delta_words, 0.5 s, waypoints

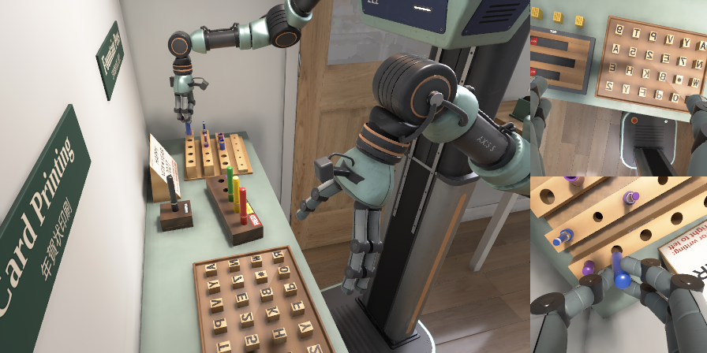R -261 488 1071, -2 100 -7, -23 -8 -97, 4, tips 0 -11 145, 12 10 146, -12 9 146. L 89 356 354, -34 93 -14, -37 0 93, 126, tips 0 75 145, 12 -74 147, -12 -74 147. Base. Camera 625, 0 56 83, 100 0 0

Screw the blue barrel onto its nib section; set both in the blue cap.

R right 17 up 31 away 26 ccw 53 close 4t500517491i500486493m500487495 L left 1 B500500500
